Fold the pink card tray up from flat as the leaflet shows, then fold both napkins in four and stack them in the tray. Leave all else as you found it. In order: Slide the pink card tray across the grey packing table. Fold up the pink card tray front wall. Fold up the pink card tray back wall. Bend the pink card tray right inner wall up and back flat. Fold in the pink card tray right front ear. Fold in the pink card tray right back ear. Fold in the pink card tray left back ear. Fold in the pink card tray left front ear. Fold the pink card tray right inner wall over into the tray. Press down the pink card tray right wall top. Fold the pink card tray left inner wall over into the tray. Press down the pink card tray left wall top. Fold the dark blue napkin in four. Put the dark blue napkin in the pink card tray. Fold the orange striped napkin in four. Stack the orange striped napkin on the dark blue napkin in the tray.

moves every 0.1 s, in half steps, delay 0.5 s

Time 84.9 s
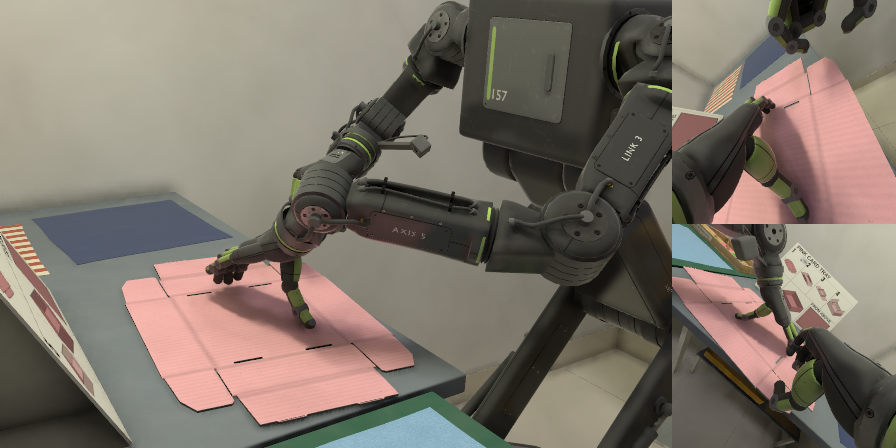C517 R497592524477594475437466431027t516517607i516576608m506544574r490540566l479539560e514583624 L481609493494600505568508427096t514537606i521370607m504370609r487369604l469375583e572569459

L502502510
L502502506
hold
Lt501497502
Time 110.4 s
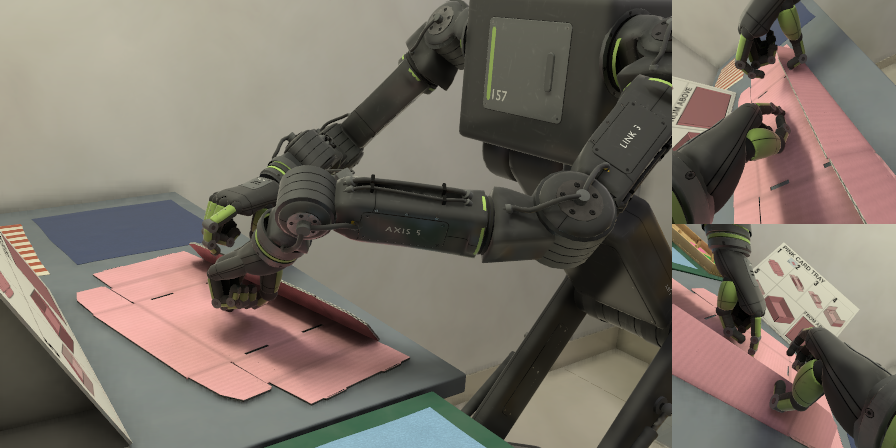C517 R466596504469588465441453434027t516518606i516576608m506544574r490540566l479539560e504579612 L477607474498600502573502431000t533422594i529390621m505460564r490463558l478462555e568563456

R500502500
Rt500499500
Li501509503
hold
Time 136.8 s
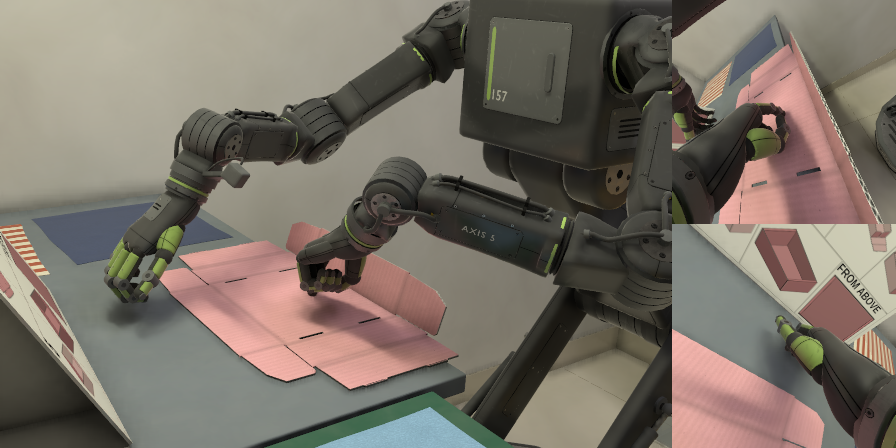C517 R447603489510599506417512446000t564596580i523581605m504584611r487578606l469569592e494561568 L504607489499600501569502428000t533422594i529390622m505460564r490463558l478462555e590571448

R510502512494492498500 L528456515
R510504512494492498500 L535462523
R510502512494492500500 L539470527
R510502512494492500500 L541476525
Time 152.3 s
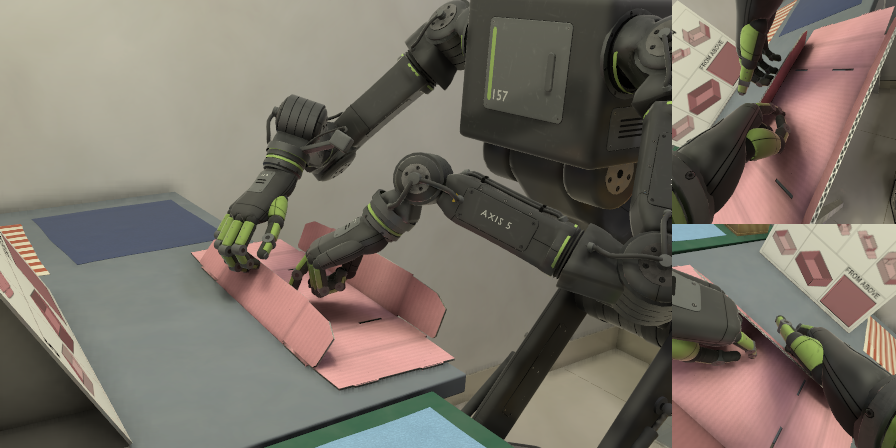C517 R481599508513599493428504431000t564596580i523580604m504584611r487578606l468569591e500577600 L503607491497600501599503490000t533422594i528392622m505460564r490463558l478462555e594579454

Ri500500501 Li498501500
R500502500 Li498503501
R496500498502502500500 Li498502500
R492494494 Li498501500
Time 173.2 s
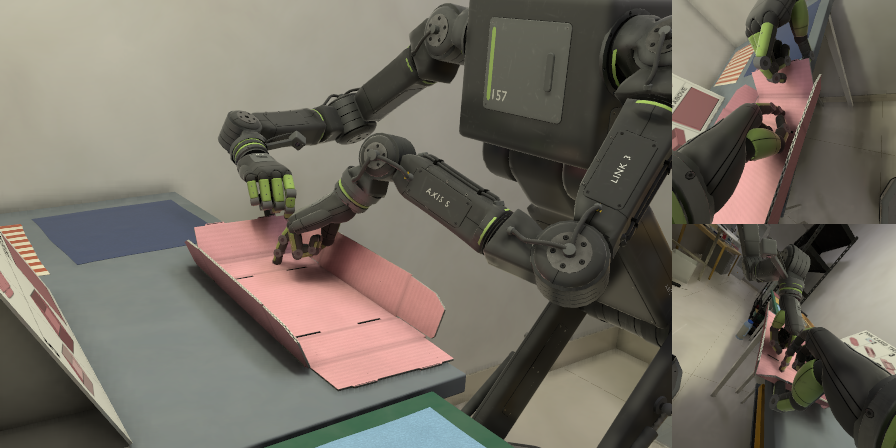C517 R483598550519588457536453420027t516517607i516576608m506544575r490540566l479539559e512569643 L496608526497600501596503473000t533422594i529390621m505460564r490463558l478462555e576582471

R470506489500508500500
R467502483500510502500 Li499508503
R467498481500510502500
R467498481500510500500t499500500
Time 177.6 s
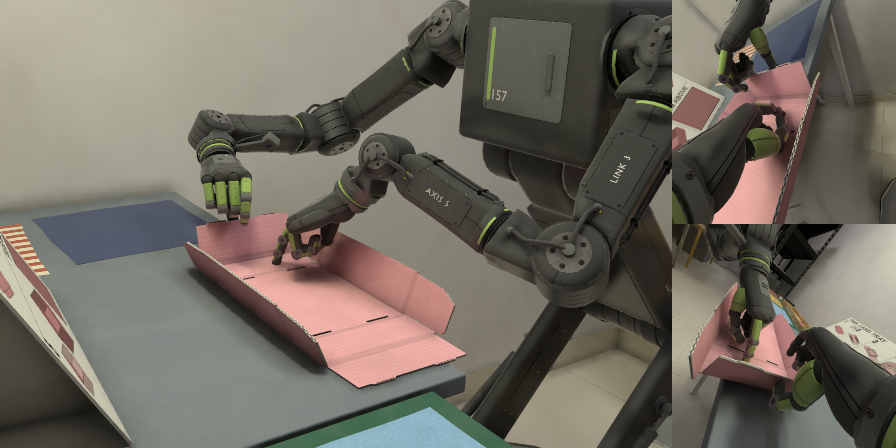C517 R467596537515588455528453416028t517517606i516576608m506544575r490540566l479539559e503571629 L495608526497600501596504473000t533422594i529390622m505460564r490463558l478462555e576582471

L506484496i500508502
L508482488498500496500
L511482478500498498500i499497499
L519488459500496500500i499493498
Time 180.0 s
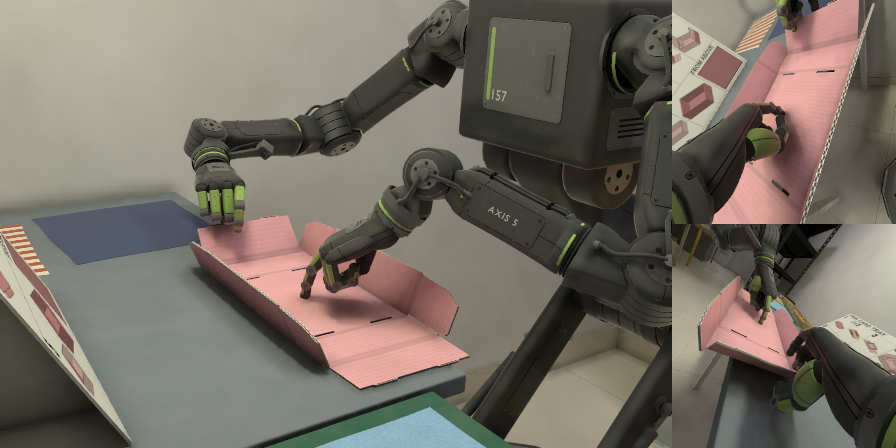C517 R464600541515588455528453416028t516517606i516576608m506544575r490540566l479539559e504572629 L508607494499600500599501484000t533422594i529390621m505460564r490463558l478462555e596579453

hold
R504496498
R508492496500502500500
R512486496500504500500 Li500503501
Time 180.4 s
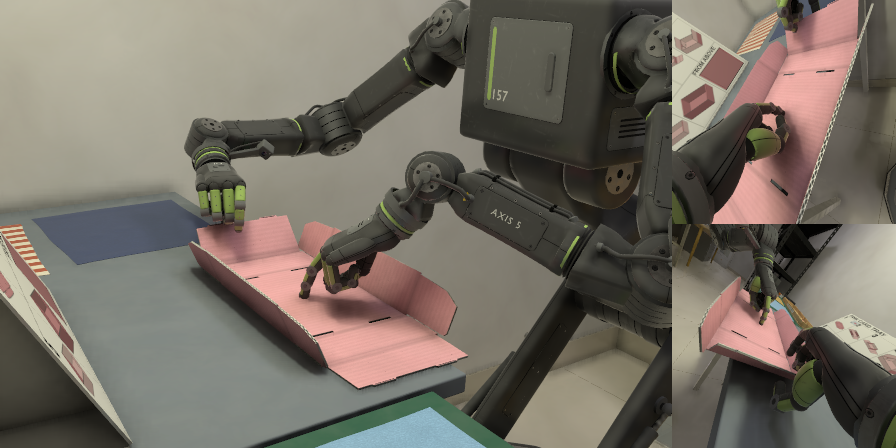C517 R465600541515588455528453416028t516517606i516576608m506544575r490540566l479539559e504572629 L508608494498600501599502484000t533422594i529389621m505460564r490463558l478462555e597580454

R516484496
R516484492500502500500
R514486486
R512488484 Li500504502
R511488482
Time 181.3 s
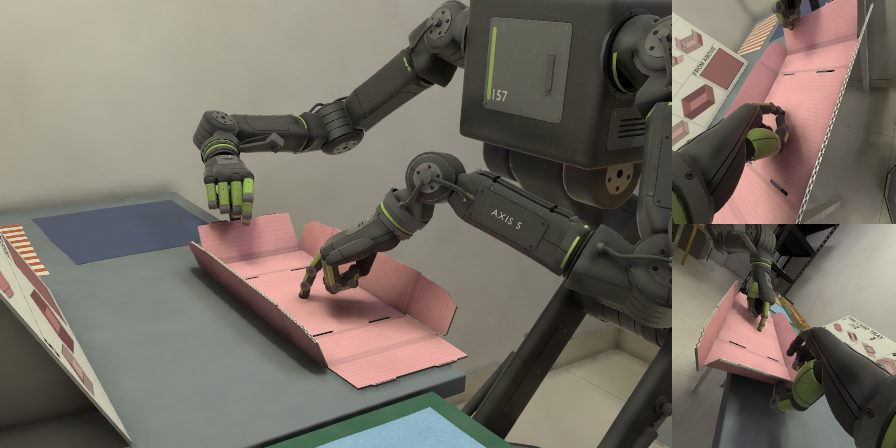C517 R468596538514588455526453415028t516517606i516576608m506544575r490540566l479539559e505572631 L508608495497600501599503484000t533422594i529389621m505460564r490463558l478462555e597580453

R513498480502500500500
R513502480
R513504480506500502500
R513506480510500504500
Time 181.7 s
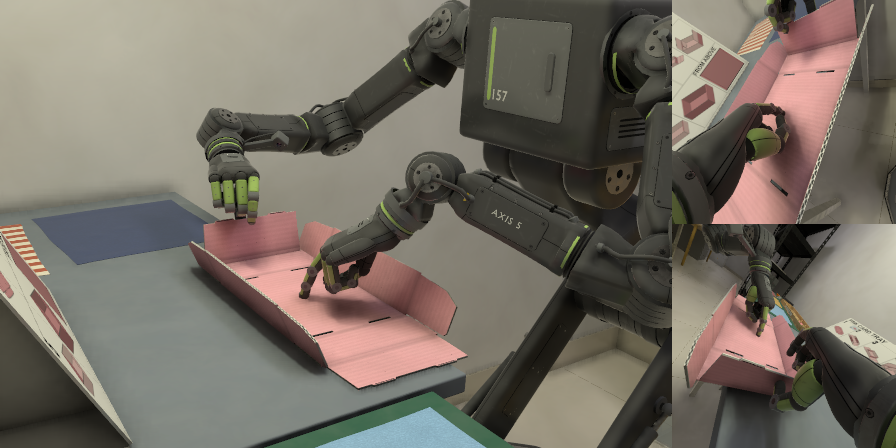C517 R471595534514588455526453415027t516518607i516576608m506544575r490540566l479539559e505572630 L508607495497600501599503484000t533422594i529390621m505460564r490463558l478462555e597580454

R513508480510500504500e488492492
R513510480510502504500 Li501503501
R511512482510502504500
R511512482510500504500t500499500
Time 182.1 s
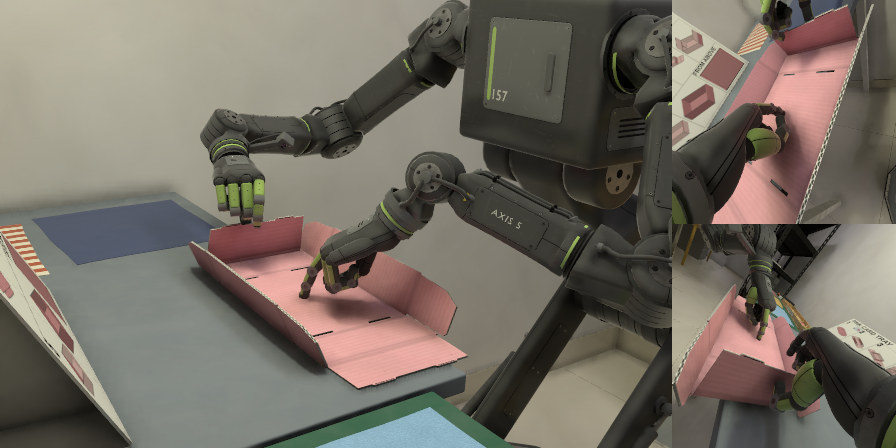C517 R473595530514589456526454415027t516518606i516576608m506544575r490540566l479539559e504573628 L508607495497600501599503484000t533422594i529390621m505460564r490463558l478462555e597580454

R510514484512500504500 Li500504501
R510516486512500504500
R510516486510500504500
R510516486510500502500
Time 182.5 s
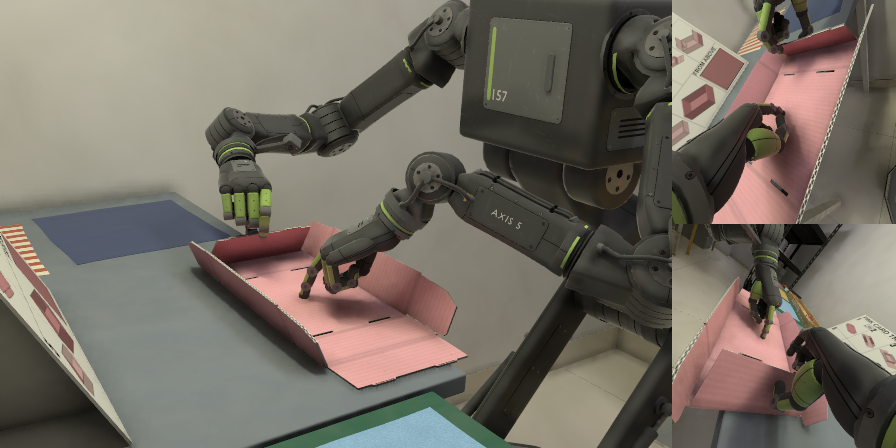C517 R476597527510593464526462411027t516518606i516576608m506544575r490540566l479539559e502572626 L508607494497600501599503484000t533422594i529390621m505460564r490463558l478462555e597580454

R508514490508500502500t501501500 Li500505501
R504510494504500502500
R504506496502500502500 Li500505502
Li499506502
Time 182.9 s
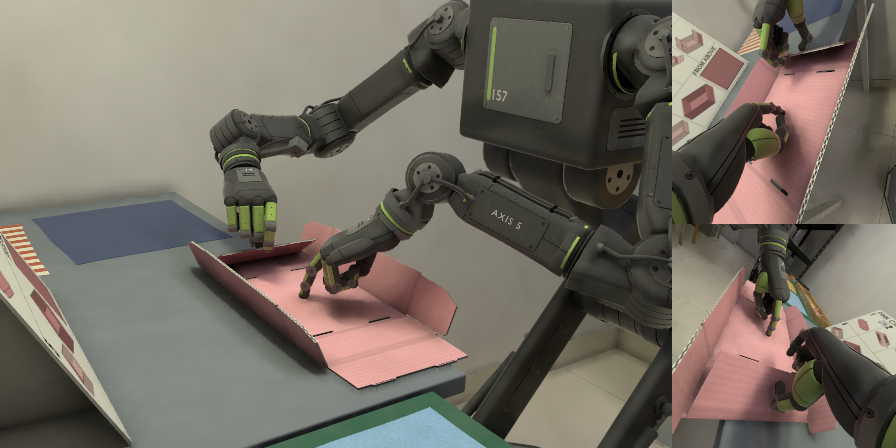C517 R477601524508596472527471408028t516517607i516576608m506544575r490540566l479539559e500571623 L508608494497600501599503484000t533422594i529389621m505460564r490463558l478462555e597580454

hold
Li499506502
R500498500 Li500505502
R502490502
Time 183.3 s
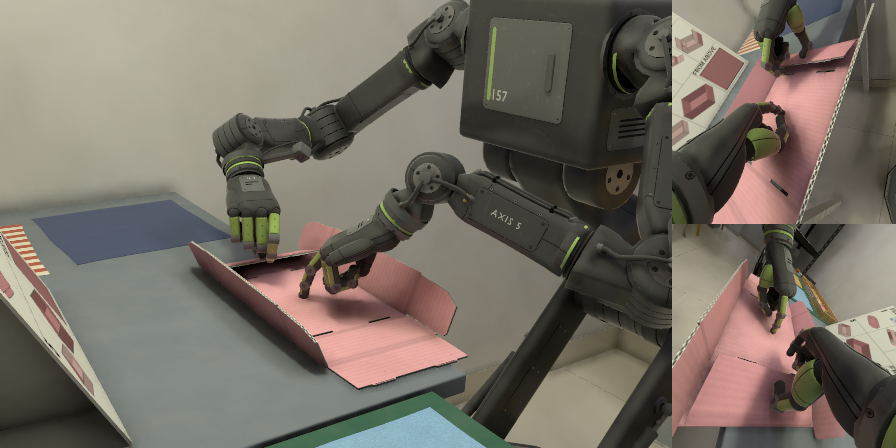C517 R478604522507597476528476407027t517518607i516576608m506544575r490540566l479539559e500572620 L508608494497600501599503484000t533422594i529389620m505460564r490463558l478462555e597580454

R500480506 Li500505503
R496474512 Li499507503
R493470520t500499500 Li499506503
R487472526
R483478531 Li499506502
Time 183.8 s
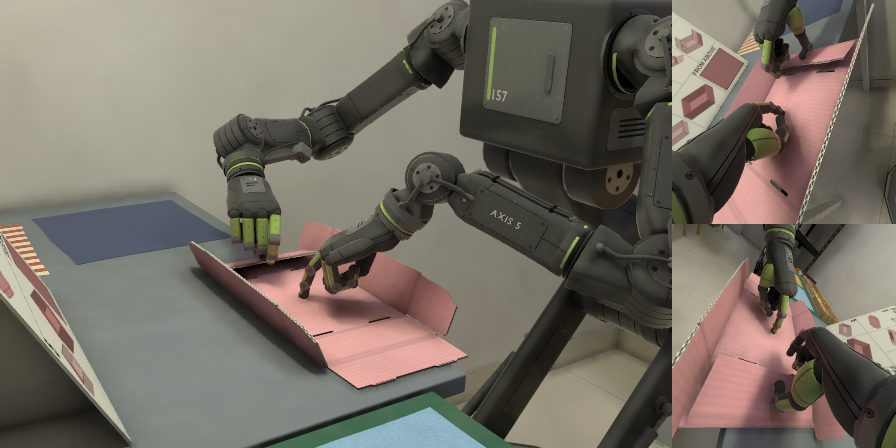C517 R478604522507597477528476407027t517518606i516576608m506544575r490540566l479539559e500572620 L508608495497600501599503484000t533422594i529389620m505460564r490463558l478462555e597580454

R479486535t499500500 Li500505502
R479490535502498500500
R489496536508496502500
R499500538516492506500 Li500506502
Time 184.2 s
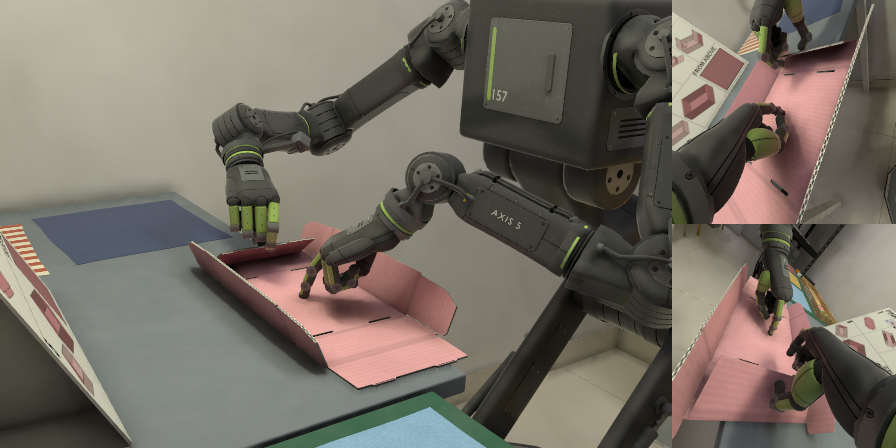C517 R478599525506597477528476407027t517518606i516576608m506544575r490540566l479539559e499570622 L508607494497600501599503484000t533422594i529390621m505460564r490463558l478462555e597580454

R503504540520490507500
R503504538520490507500 Li499506501
R497500532520492507500 Li499505501
R491496526518496505500
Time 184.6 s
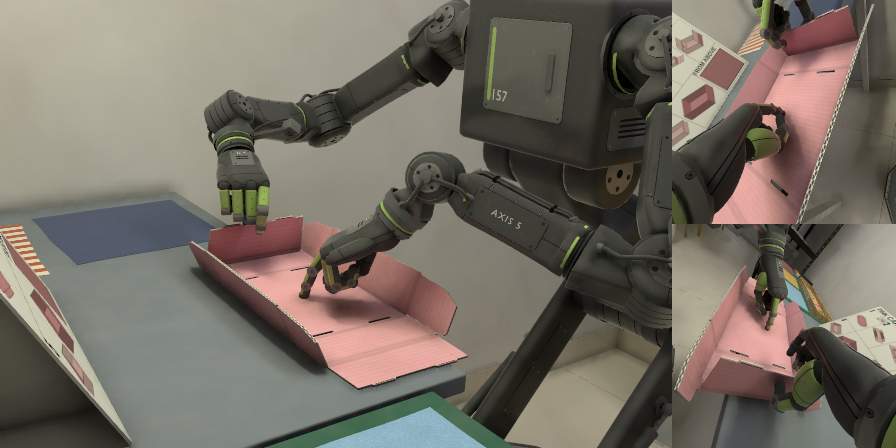C517 R473596532507597477528476407028t516517607i516576608m506544575r490540566l479539559e498567627 L508607495497600501599503484000t533422594i529390622m505460564r490463558l478462555e597580454

R489496522516498506500 L506510498
R489498522516500506500
R487498522514500506500 Li500506502
R487500524512500506500
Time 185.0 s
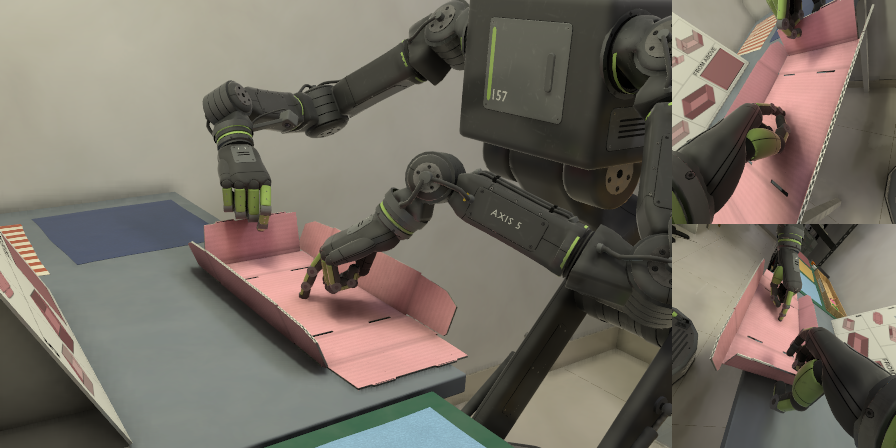C517 R473597541503599490535490407028t516517607i516576608m506544575r490540566l479539559e497563630 L508607494497600501599503484000t533422594i529390622m505460564r490463558l478462555e597580454

R487504522510500504500
R489508522508500504500
R489510522508500504500
R489514520508500504500
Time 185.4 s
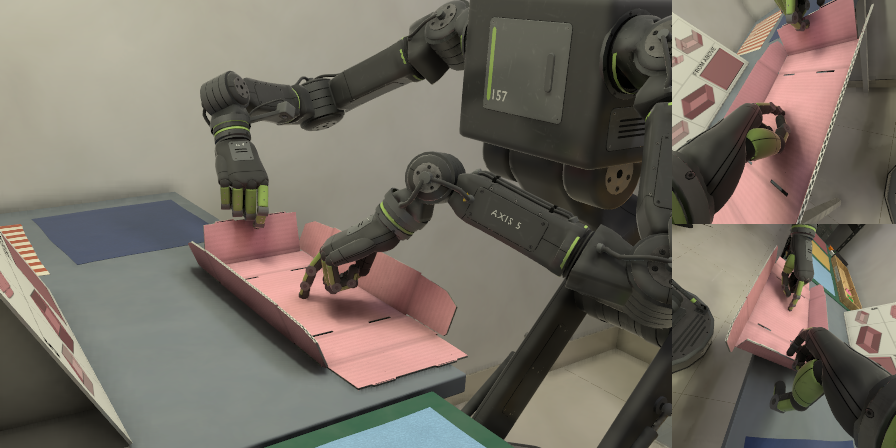C517 R470597547499600503537504407028t516517607i516576608m506544575r490540566l479539559e495559630 L508608495497600501599503484000t533422594i529390621m505460564r490463558l478462555e597580453

R490518516506500502500i500500499
R492520516504500502500 Li499507503
R492524514
R494524510i500499500
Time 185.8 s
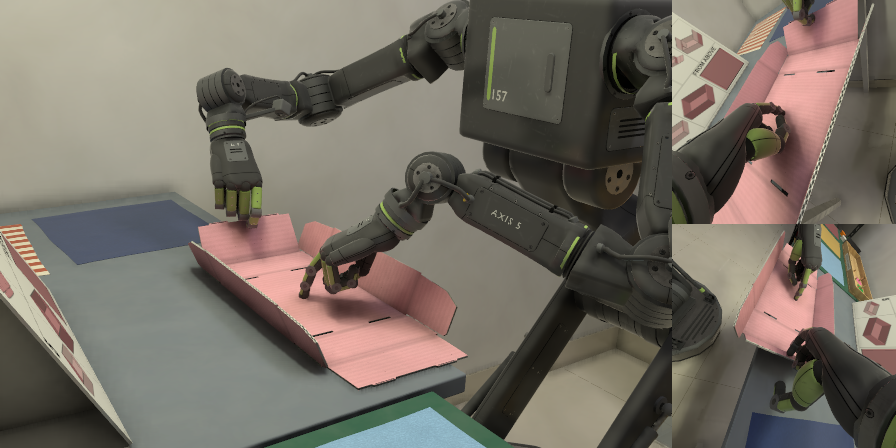C517 R467598552495599511537512408028t516517607i516576608m506544575r490540566l479539559e494558631 L508608494497600501599503484000t533422594i529390621m505460564r490463558l478462555e597580453

R498520506
R500516504
R500512502 Li499507502
R500510502
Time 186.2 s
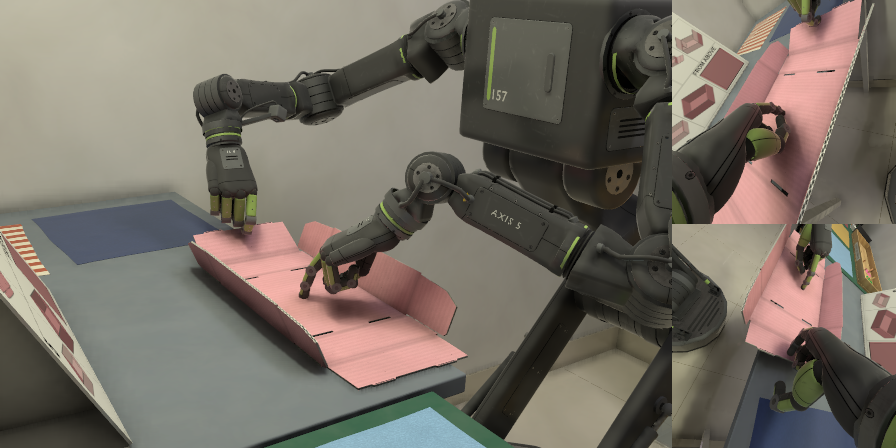C517 R464602557494599516536517408028t516517607i516577607m506544575r490540566l479539559e495558632 L508608494497600501599503484000t533422594i529390621m505460564r490463558l478462555e597580453

R500506500i500500501
R502504500
R502502500i500500501
hold
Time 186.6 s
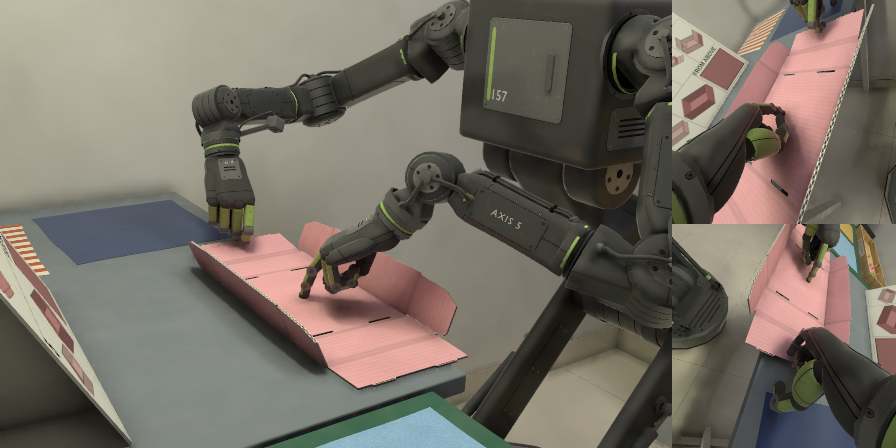C517 R463606559494599516536517408028t516517607i516576607m506544575r490540566l479539559e496559633 L508607494497600501599503484000t533422594i529390621m505460564r490463558l478462555e597580453

hold
R502502500
R502506500
R502508500
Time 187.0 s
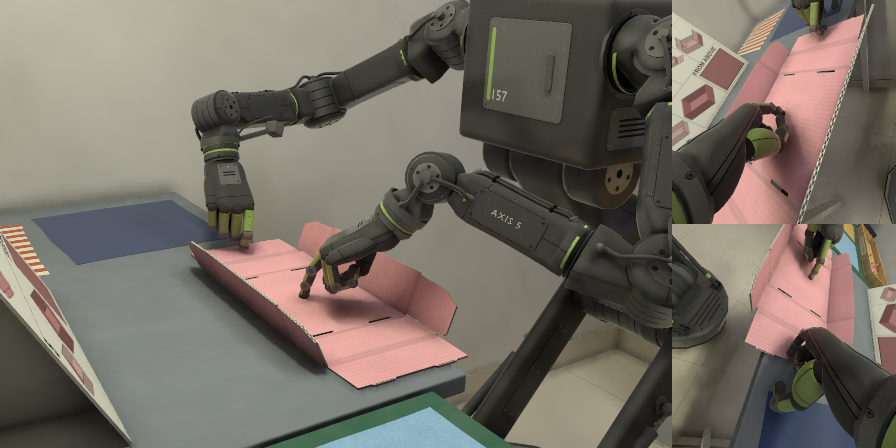C517 R463608559493599516536517408028t516517607i516576608m506544575r490540566l479539559e496559633 L508607495497600501599503484000t533422594i529390621m505460564r490463558l478462555e597580453

R502510500502500500500
Ri499502501 L504500500
R500508502 L504488500i499508503
Ri499503502 L504472504
L502460510498502496500
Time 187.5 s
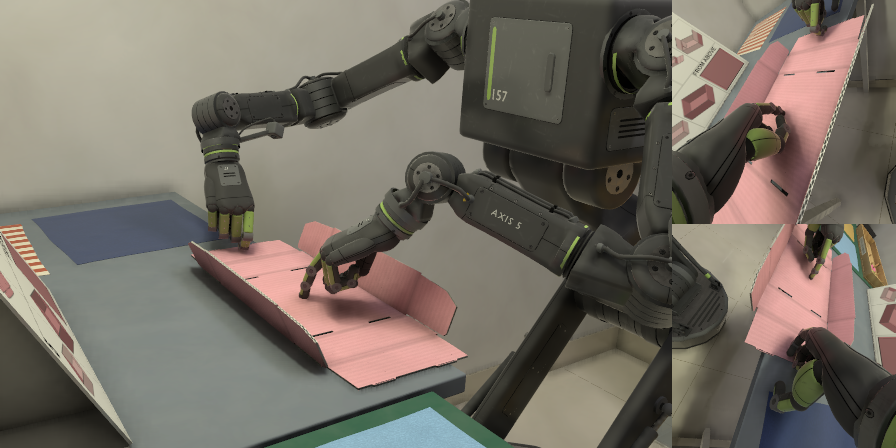C517 R463609559493599515536516408027t516517607i516575607m506544575r490540566l479539559e496559633 L508607494497600501599503484000t533422594i529390621m505460564r490463558l478462555e597580453

Ri499504503 L500468508i500496499
Li501494498
Li501494498
Ri499504503
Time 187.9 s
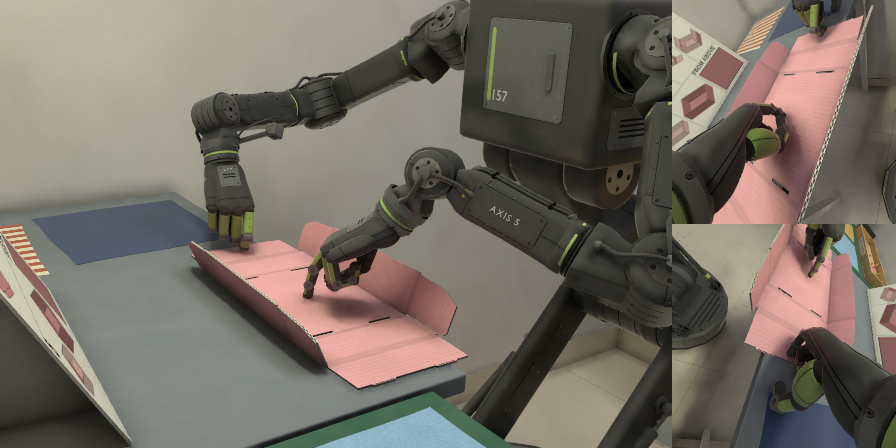C517 R463609558494599515537516408027t516517607i517575606m506544575r490540566l479539559e497560633 L509606495499600501599501484000t533422594i528395623m505460564r490463558l478462555e596579453

L500498500
Ri499505504
L500484514500504498500
L499458538498510494500
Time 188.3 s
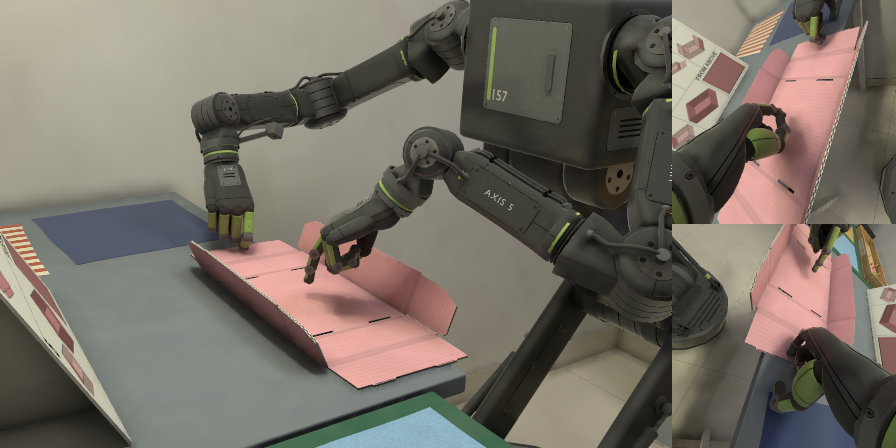C517 R463609559494599515537516408027t516517607i516575606m506544575r490540566l479539559e497560633 L509601496501600500599499483000t533422594i528392622m505460564r490463558l478462555e593578453

L498438556498514490500
Ri498506503 L496430562498516490500
L502442568498514490500e427470524
Ri498506503 L512466576498512492500e439478530
Ri498506503 L518484583498510492500e445472522
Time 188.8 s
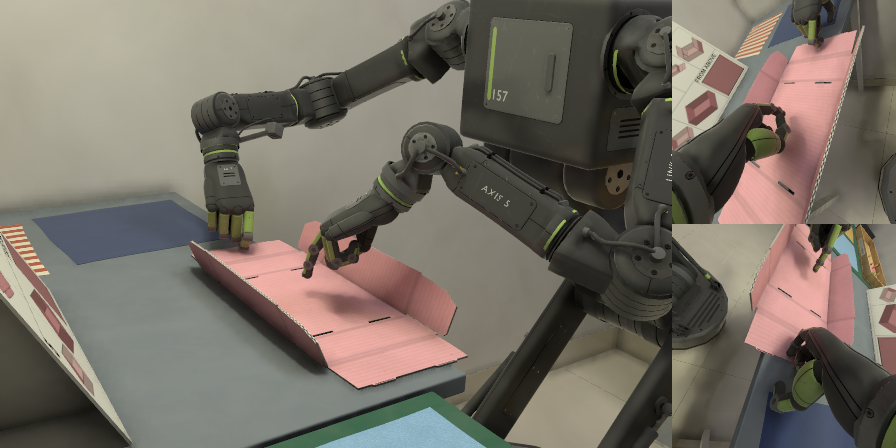C517 R463609559494599515537516408027t516517607i517575607m506544575r490540566l479539559e496559633 L509599498502600500598498481000t533422594i529390622m505460564r490463558l478462555e591577453

Ri498507503 L522492585498510492500e444458516
L522492585498510494500e442452518
L522494585498510494500e445462532
L516508582498510494500e455486547
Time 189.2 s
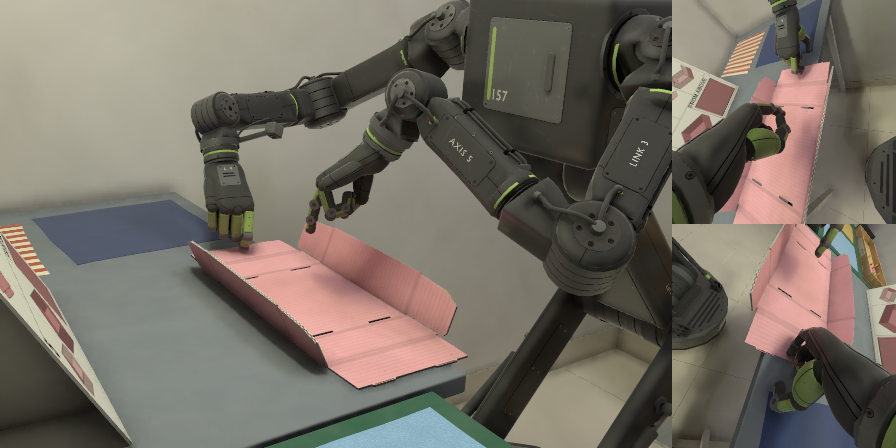C517 R463609559494599515537516408027t516517607i516575607m506544575r490540566l479539559e496559633 L509586512509600497595491471000t533422594i529390622m505460564r490463558l478462555e576572458

Ri498507503 L506528572500506496500e473508551
L498544552
L491546524
L486540504
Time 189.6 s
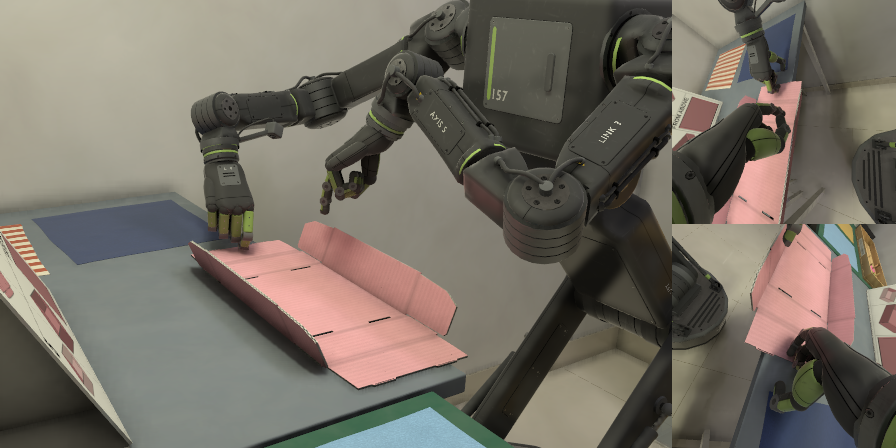C517 R463609559494599515537516408027t516517607i516576607m506544575r490540566l479539559e497559633 L513584531513599494592485464000t533422594i529390622m505460564r490463558l478462555e563564462

L482530493
L480518487
Ri498507503 L478502485
L478494485
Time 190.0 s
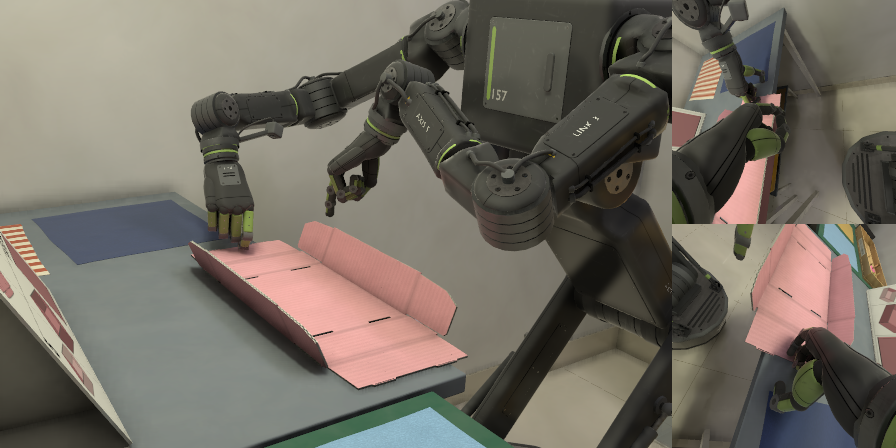C517 R463609559494599515537516408028t516517607i516576607m506544575r490540566l479539559e496559633 L514591545516598493590483461000t533422594i529390622m505460564r490463558l478462555e557564472

L477494483
L475494483
L475494481
L477494481i499499499
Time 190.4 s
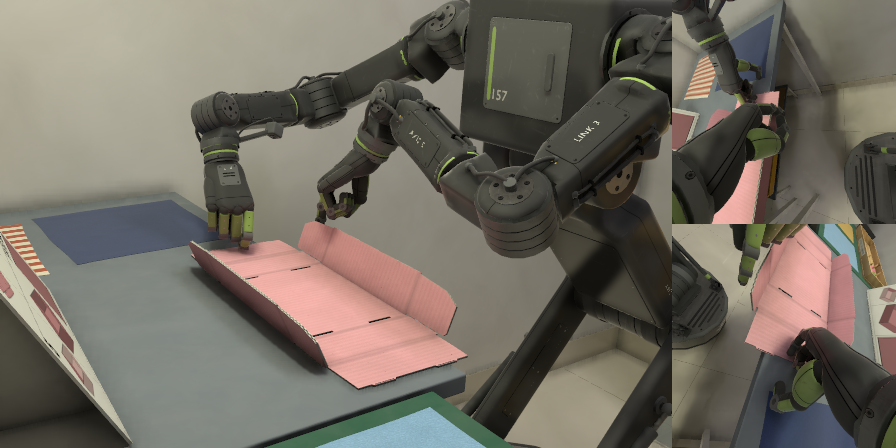C517 R463609559494599515537516408028t516517607i516576607m506544575r490540566l479539559e496559633 L510597544516598493590483461000t533422594i529390622m505460564r490463558l478462555e558566472

Ri498508503 L479492479
L485490476
L489490474
L493490472
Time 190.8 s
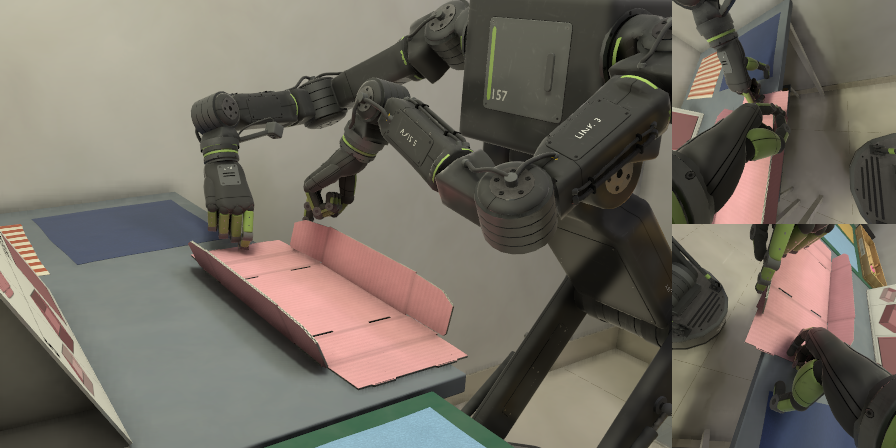C517 R463609559494599515537516408028t516517607i516576607m506544575r490540566l479539559e496559633 L504596540516599493590483461000t533422594i529390622m505460564r490463558l478462555e557564471

L497490470
L501488470i499501501
L503488472
L507488472
